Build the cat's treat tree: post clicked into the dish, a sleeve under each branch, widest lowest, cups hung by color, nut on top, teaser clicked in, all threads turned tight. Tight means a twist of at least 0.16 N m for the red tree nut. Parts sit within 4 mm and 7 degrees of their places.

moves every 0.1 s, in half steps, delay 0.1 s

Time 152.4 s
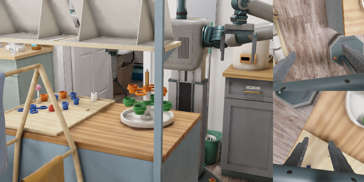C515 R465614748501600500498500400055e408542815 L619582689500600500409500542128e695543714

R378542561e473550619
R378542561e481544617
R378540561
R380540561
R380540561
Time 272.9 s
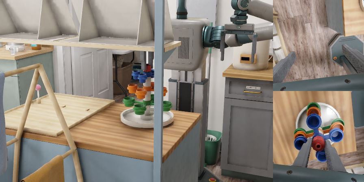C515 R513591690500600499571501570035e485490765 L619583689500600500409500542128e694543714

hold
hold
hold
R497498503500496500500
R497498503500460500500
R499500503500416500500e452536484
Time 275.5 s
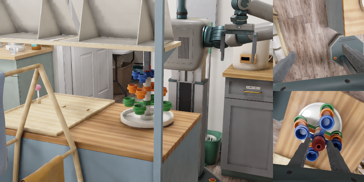C515 R513592690499600501505501400046e456525753 L619583689500600500409500542128e695543714

R497498503500364500500e498524490
R499498503500364500500
R499500503500362500500
R500498504502364499500
R500498504500396500500
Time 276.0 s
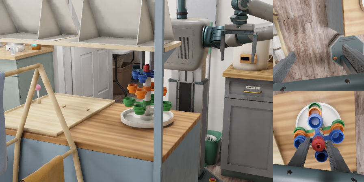C515 R513591690499600500581501441046e455529752 L619583689500600500409500542128e695543714

R500498504500440500500
R499498503
hold
hold
R499498503500500500460
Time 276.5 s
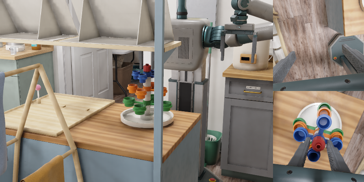C515 R513591690499600499596501473046e454532752 L619583689500600500409500542128e695543714

R499498503500500500460
R500498504500500500490
R500498504500500500490
R500498504500502500490
R499498503500536500500e503490503
R499498503500580500500
R499498503500616500500
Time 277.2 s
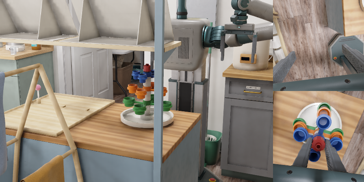C515 R513591690499600500593501464035e455531752 L619583689500600500409500542128e695543714

R499500503500632500500
R499500503500638500500e511472506
R499500503500640500500
R498500505500640500500
R497500503500640500500
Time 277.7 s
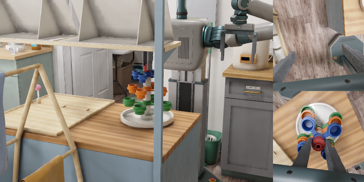C515 R513591690499600500525501403035e457525753 L619583689500600500409500542128e694543714

R497500503500640500500e514468507
R499500503500640500500
R500500504498640501500
R498500505500640500500
R497500503500640500500e521464508
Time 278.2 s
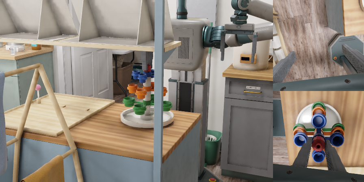C515 R513592690500600501431500427035e459518756 L619583689500600500409500542128e694543714

R497500503500640500500
R500500504501640502500
R500500504501640502500
R500500504500640500500
R498500505500638500500e533460510
